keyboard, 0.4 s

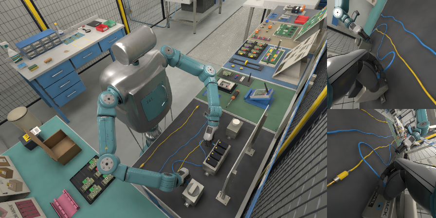R 0 1021 354, 24 96 -16, 55 0 84, 0, tips 20 38 105, 19 53 107, 7 45 63. L 175 1021 581, 23 96 -17, 59 1 81, 0, tips 18 -36 107, 19 -54 108, 7 -43 74. Base. Camera 1056, -9 74 66, 99 13 0

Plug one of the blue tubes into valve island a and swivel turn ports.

L> thumb 3 -16 -11 index 4 13 -11 middle 0 0 -4
